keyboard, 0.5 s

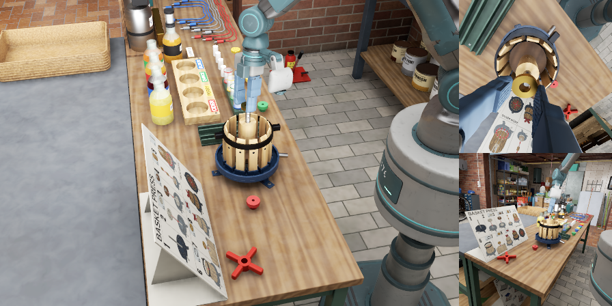R 52 778 1123, -6 98 -18, 60 -11 -80, 38. Camera 1034, -1 65 76, 100 1 0

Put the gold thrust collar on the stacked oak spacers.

> f14 s3 x14
